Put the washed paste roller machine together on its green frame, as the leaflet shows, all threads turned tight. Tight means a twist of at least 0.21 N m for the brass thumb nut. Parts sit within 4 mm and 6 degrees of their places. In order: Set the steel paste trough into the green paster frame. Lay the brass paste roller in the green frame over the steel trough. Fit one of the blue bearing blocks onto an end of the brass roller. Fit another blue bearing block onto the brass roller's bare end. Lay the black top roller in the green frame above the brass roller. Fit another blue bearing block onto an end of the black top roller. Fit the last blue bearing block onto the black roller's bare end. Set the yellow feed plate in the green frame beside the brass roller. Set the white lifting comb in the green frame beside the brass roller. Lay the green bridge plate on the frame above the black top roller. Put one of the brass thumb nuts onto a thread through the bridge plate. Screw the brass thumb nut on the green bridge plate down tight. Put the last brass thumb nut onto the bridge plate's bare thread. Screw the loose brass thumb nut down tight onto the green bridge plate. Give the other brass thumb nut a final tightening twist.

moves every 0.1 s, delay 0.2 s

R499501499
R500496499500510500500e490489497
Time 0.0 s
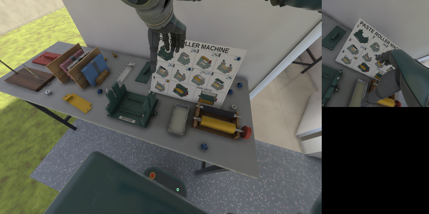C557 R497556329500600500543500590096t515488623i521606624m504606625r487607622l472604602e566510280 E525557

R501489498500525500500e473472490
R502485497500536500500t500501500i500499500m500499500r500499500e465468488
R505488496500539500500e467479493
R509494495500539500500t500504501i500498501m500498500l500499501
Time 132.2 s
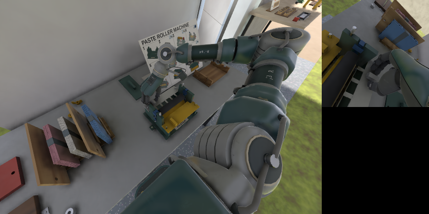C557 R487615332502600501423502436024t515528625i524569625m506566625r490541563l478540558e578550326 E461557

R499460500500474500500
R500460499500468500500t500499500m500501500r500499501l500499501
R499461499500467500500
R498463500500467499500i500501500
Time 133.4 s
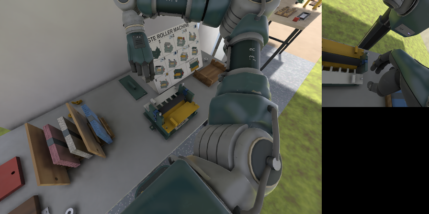C557 R483578336500600501533501406026t515526625i524567625m506568625r490540566l478539560e549533338 E461557

R481517521501467500500e461484499
R481521523500467500500e462491499
R480524524500467500500e464497499
R480524525501466500500t500499500e467500499
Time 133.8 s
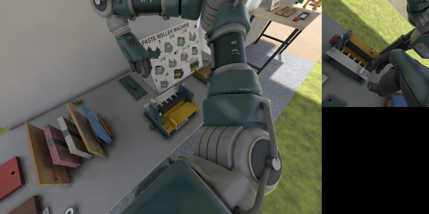C557 R477582345500600501573501432027t515526625i524568625m506568625r490540566l478539560e532527339 E461557

R479524524501466500500e470504499
R479525525500467500500e474509500
R478527526500467501500e477510500
R477529528501466501500i500501500
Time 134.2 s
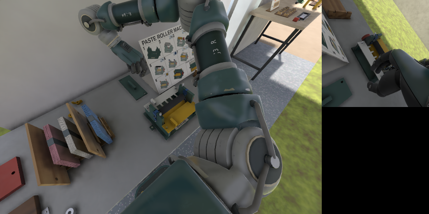C557 R468591355500600500597500474028t515525625i524568625m506568625r490540566l478539560e518527338 E461557

R474533530501466501500
R475534530501467500500
R479531526501467500500
R485527518501470501500t500499500m500501500
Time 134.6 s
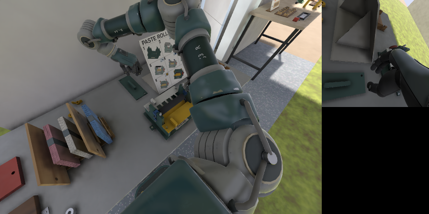C557 R458603368500600500597500522029t515525625i524569625m506568625r490540566l478539560e508533338 E461557

R490523510500476501500
R495517505500485501500
R498508501501493501500
R500502499
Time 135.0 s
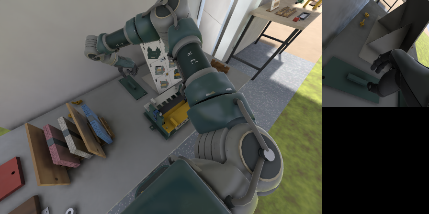C557 R451615376501600500580499560030t515525625i524569625m506569625r490540566l478539560e505538339 E461557

hold
hold
R499517501500501501500
R499534502
